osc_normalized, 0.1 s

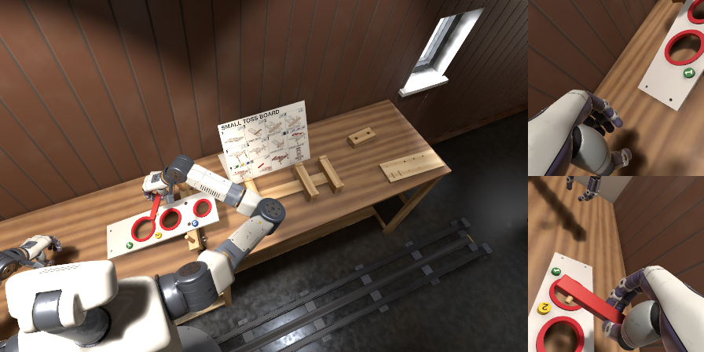R 501 -194 253, 5 3 -100, 47 88 5, 15, tips 15 30 124, 24 60 125, 6 60 125, -10 43 56, -22 41 51. L 452 193 187, -3 -4 -100, -86 51 1, 32, tips 15 -24 125, 21 -71 125, 4 -71 125, -13 -71 122, -27 -73 109. Base. Camera -194 -238 1362, 48 -27 -84, -41 -91 6

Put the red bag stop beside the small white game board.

[0.044, 0.144, 0.009, 0.055, -0.113, 0.055, 1.00, 0.000, 0.000, 0.000, 0.000, 0.000, 0.000, 0.000, 0.000, 0.000, 0.000, 0.000, 0.000, 0.000, 0.000, 0.000, 0.035, -0.055, 0.038, -0.092, 0.097, 0.165, 0.22, 0.000, 0.000, 0.000, 0.000, 0.000, 0.000, 0.000, 0.000, 0.000, 0.000, 0.000, 0.000, 0.000, 0.000, 0.000, 0.000, 0.000, 0.000]
